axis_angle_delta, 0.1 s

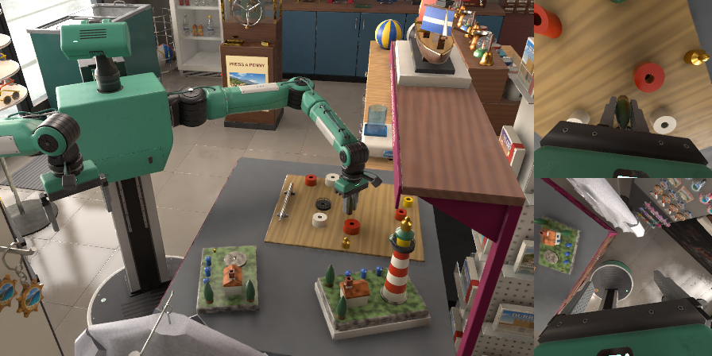R 565 -148 341, 0 1 -100, 19 -98 -1, 110. L 477 657 53, 1 0 -100, 20 -98 0, 25. Base. Camera 1501 -85 954, -78 33 -53, 41 91 -2

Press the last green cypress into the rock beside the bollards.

right position: 0.0 0.0 0.0
left position: -0.1 -4.2 1.7; rotation: -0.50 0.23 -0.83 0.1; gripper: 0.1
base: 0.0 0.0 0.0
